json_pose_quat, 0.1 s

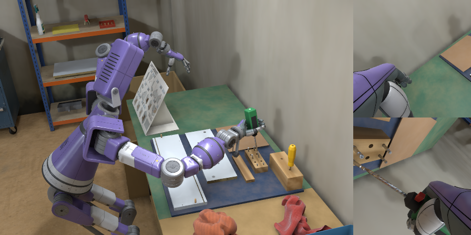R 782 -176 1037, 99 -7 8, 9 97 -21, 0, tips 15 43 120, 20 56 120, 3 47 121, -12 51 117. L 502 364 1128, 0 0 -100, -100 1 0, 96, tips 15 12 123, 21 -106 124, 4 -106 125, -13 -107 122. Base. Camera 135 -1660 1999, 14 86 -49, 98 -20 -6
{"right": {"position": [0.782, -0.176, 1.037], "rotation": [0.727, -0.049, 0.676, -0.106], "gripper": 0.000, "thumb": [0.015, 0.043, 0.120], "index": [0.020, 0.056, 0.120], "middle": [0.003, 0.047, 0.121], "ring": [-0.012, 0.051, 0.117]}, "left": {"position": [0.502, 0.364, 1.128], "rotation": [0.000, 0.703, -0.711, 0.000], "gripper": 0.096, "thumb": [0.015, 0.012, 0.123], "index": [0.021, -0.106, 0.124], "middle": [0.004, -0.106, 0.125], "ring": [-0.013, -0.107, 0.122]}, "base": [0.000, 0.000, 0.000]}

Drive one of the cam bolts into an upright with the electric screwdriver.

{"right": {"position": [0.782, -0.178, 1.039], "rotation": [0.725, -0.045, 0.679, -0.102], "thumb": [0.018, 0.075, 0.102], "index": [0.020, 0.042, 0.115], "middle": [0.005, 0.040, 0.117], "ring": [-0.012, 0.050, 0.117]}, "left": {"position": [0.503, 0.364, 1.128]}}
